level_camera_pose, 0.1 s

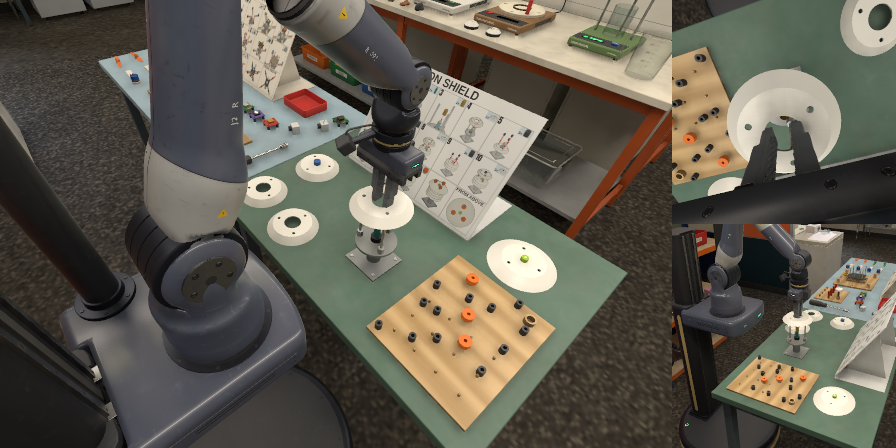R 95 460 510, -1 100 -1, -64 0 77, 18. Base. Camera 644, 1 72 69, 100 -2 0
R524615378499600499436500577018 B500500500

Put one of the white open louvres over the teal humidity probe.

R524617378499600499436500577022
